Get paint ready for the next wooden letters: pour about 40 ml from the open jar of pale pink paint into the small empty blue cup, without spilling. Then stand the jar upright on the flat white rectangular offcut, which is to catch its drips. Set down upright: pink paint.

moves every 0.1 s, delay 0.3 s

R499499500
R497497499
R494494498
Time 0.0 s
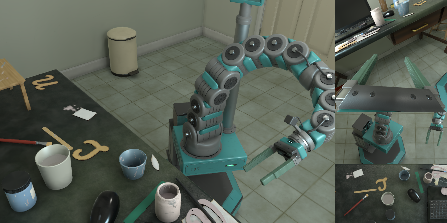C536 R560657395417539460475538589080e607608479

R488487495502498499500
R482480491505496498500
R477476489507494498500
R474474487509492497500
R472474486510490497500
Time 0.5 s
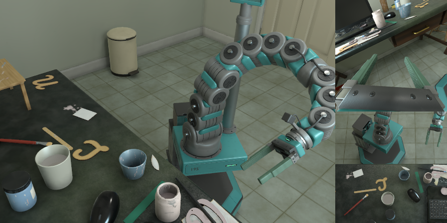C536 R557653393418540459473536589080e605606479

R471475485511489497500
R471477485511489497500
R469479485510489498500
R468482484509489498500
R468484484510489498500
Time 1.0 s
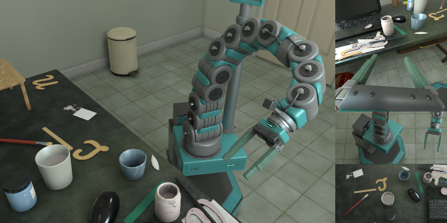C536 R542639385429554455460520589080e584589475

R467487483510489498500
R467491482509489498500
R468495483508490499500
R471498485506493499500
R477500488503496500500
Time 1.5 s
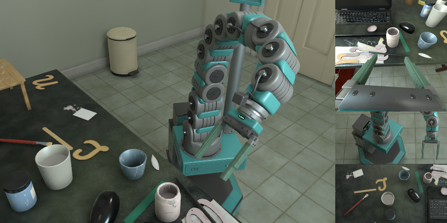C536 R524631376441567454442506581080e558578469

R485500492
R493499497499499500500
R497499500
hold
hold
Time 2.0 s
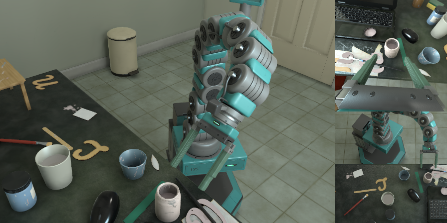C536 R512630369446571454435500576080e544577462

hold
hold
R499499501
R499498501
hold
R499499501
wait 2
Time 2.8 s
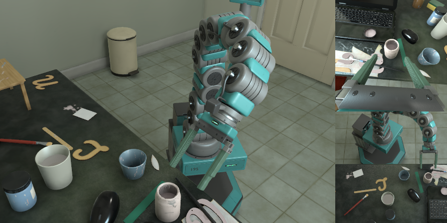C536 R511630369447571453434500576080e543577462

R498502499
R495506497
R490512494
R486519490
R484523487
R483524486
R484521488
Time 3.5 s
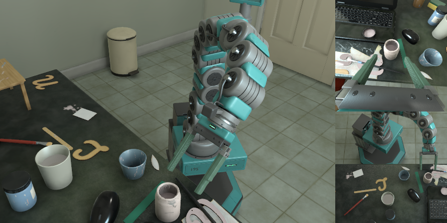C536 R510632368447571453434500576080e542578461

R487516489
R491511493
R494506497500500500500
R497501499
hold
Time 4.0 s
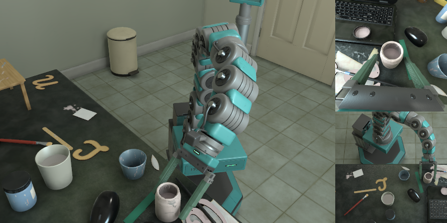C536 R501645360447571454435500576080e537583452

hold
hold
R500499501500500500469
hold
hold
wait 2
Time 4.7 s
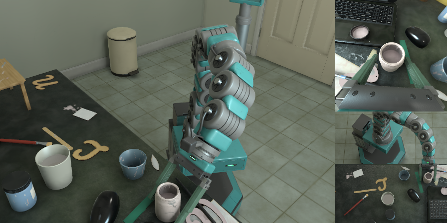C536 R499647359447571454435500576080e536584451

hold
hold
hold
hold
hold
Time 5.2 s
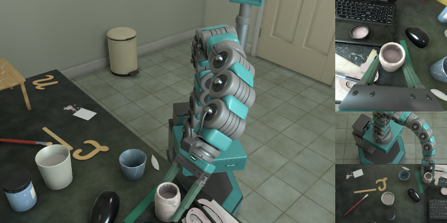C536 R499647359447571454435500576056e536584451

R499496500500500500490
R499491501
R498481503499498500500
R497473506499497500500
R495470510496499497500
R494474513492501493500
R493482513490505490500
R494489512490509489500
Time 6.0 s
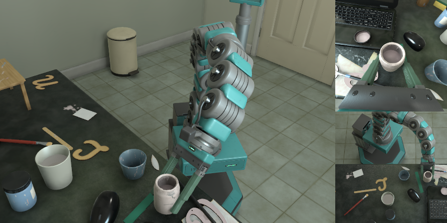C536 R499639360448571452433501574056e535581454

R494495512490510489500
R494497513490510489500
R493497513491510488500
R493497513491510488500
R494499513491510488500
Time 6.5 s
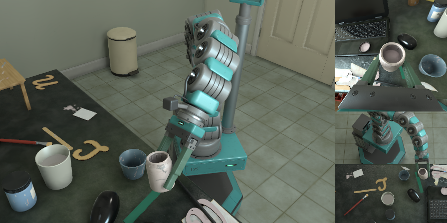C536 R496631367455570445444526579055e528578466

R494501512492510489500
R494503510493509490500
R496502508494508492500
R497500506496506494500
R498500503498503497500
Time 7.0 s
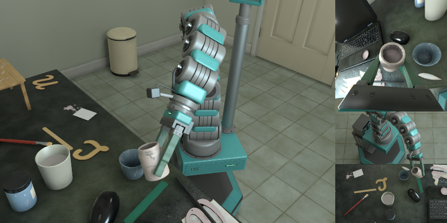C536 R492630374459570441468550581055e524577476

R499500501499501499500
R500499501
hold
hold
hold
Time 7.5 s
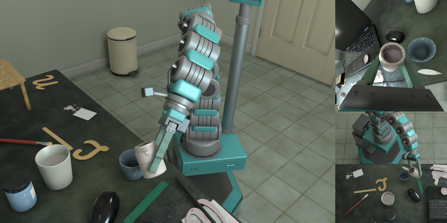C536 R491632376460569440481557580055e524577479

hold
hold
hold
hold
hold
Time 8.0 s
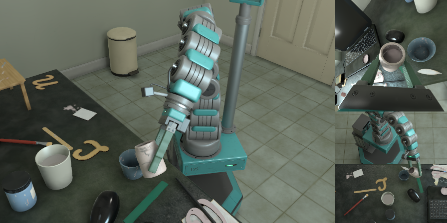C536 R491631376460569440481557580055e524577479

hold
hold
R499500500499502498500
R498502500497504495500
R497503500495506492500
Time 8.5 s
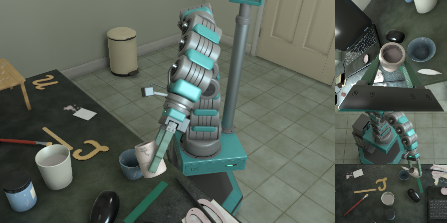C536 R491631376460569440481557580055e524577479

R497504501493508490500
R497506500493509488500
R496506500493509487500
R496505500493510488500
R496505500493510488500
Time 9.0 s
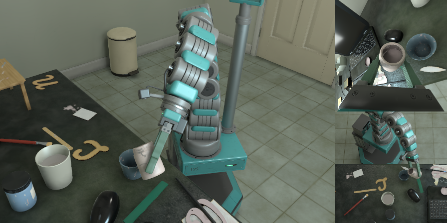C536 R490633376462569439495565576055e523578479

R496502500494509488500
R495498501494508489500
R496496501495507490500
R497496500496507491500
R497497500496507492500
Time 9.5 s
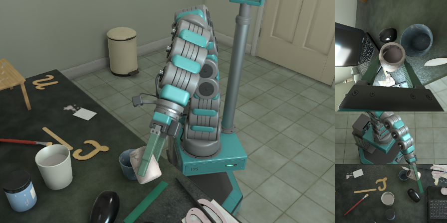C536 R488636376467570436524572565055e520579480

R497498500496507492500
R497498500496507492500
R497498500496507492500
R496498501496507491500
R496498501496507490500
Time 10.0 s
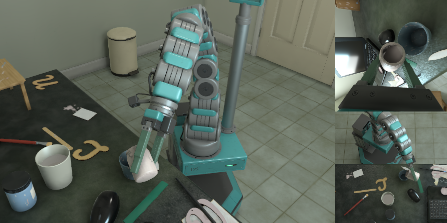C536 R486635376471569434546571554055e517579481

R497497500496507490500
R497497500496508490500
R496498500496509490500
R496498500496509490500
R497498501497507492500
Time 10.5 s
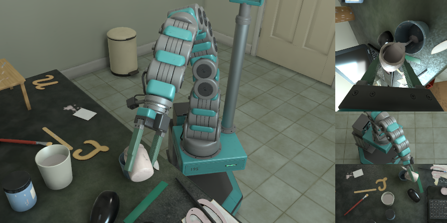C536 R484634375474569433565564541055e515579482

R498498501498504494500
R499499500499502497500
hold
hold
hold
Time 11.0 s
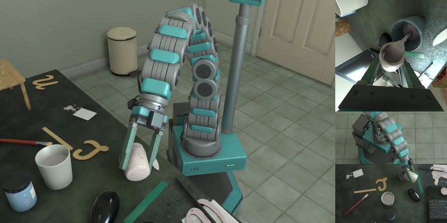C536 R482633376476569432579554528055e513579482

hold
hold
hold
hold
hold
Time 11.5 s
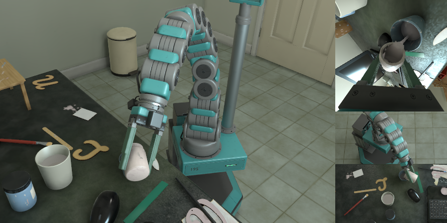C536 R482633375476569432580554527055e514579482

hold
hold
hold
hold
hold
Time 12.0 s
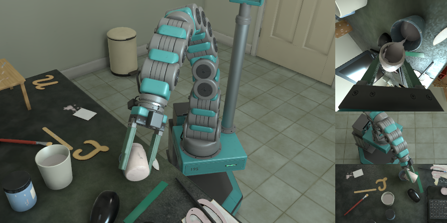C536 R482633375476569432580554527055e514579482

hold
hold
hold
hold
hold
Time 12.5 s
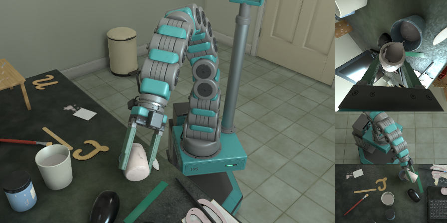C536 R482633375476569432580554527055e514579482

hold
R499499500499503497500
R498499500498505494500
R498499500498505494500
R498498501498505494500
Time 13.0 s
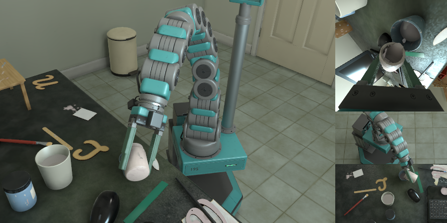C536 R482633375476569432580554527055e514579482

hold
hold
R500500500
hold
hold
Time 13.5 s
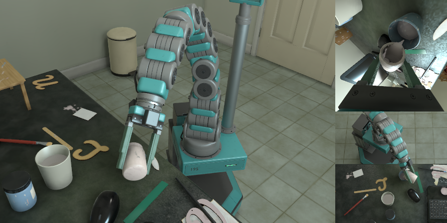C536 R481633376477570432587546518055e513579482

hold
hold
hold
hold
hold
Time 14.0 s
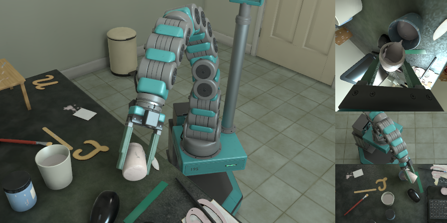C536 R481633375477570432587546519055e513579482

R501500500501498502500
R502500500502495506500
R504500500503492510500
R505500501504490512500
R506500501505489513500
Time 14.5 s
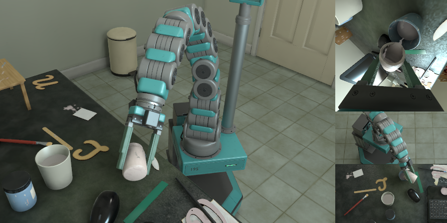C536 R481633375477570432586547520055e513579482

R506499501505489513500
R505499502505489513500
R505499503505489513500
R506499503506489514500
R505499503506490514500
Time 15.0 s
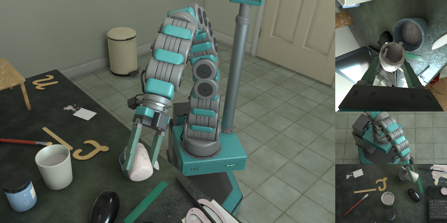C536 R484633375474570433568563539055e515578482

R504498503506490513500
R503498503506489513500
R503498503506490513500
R503496503507490513500
R502492504507490513500
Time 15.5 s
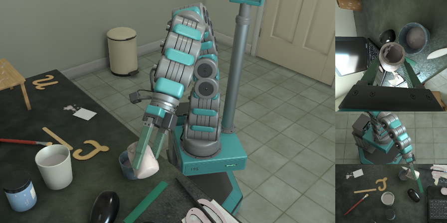C536 R487632377470570435540571558055e518578482

R501489504507490513500
R501488504507490513500
R500488505508490513500
R498487507508490513500
R495488510508491512500
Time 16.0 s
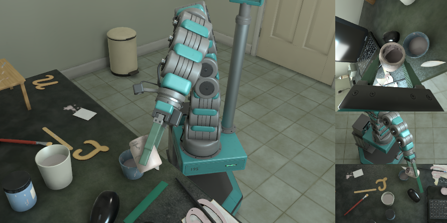C536 R488630379465569437511570571055e520577483

R487491520508492512500
R479493529508492512500
R472495536509496511500
R468497540510501510500
R467498541511503510500
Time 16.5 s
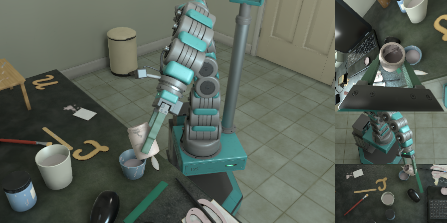C536 R487624383460570441481557580055e520575487

R468499541511504510500
R468500541512504510500
R468501542513504509500
R468502542513504507500
R468503542514504506500
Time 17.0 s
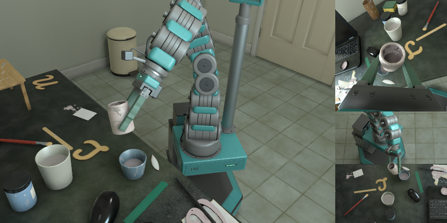C536 R469622406446570453468534588055e517576499

R468506543513506505500
R469509542510508503500
R470514541507512502500
R472518539504515501500
R475523536502515500500
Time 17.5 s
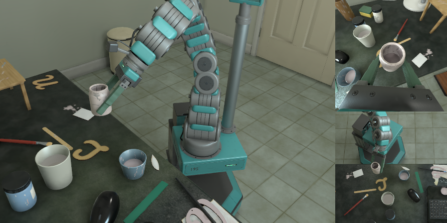C536 R451624430434570475471508596055e515577505

R478527532501515499500
R482528525501511500500
R487527518500506500500
R492521511
R496516506
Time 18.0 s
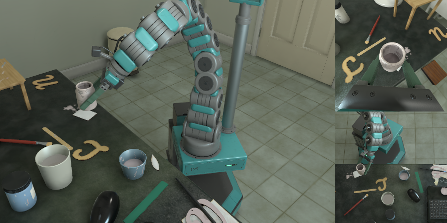C536 R436635451430571497496500600055e513580507

R499510502
R500505500
R500502500
hold
hold
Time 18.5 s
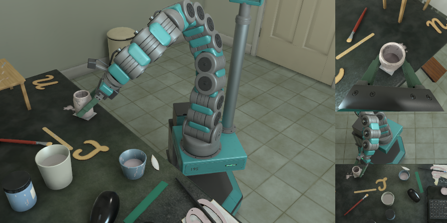C536 R432646457430571501501500600055e511583507

hold
hold
R500501499500500500525
hold
hold
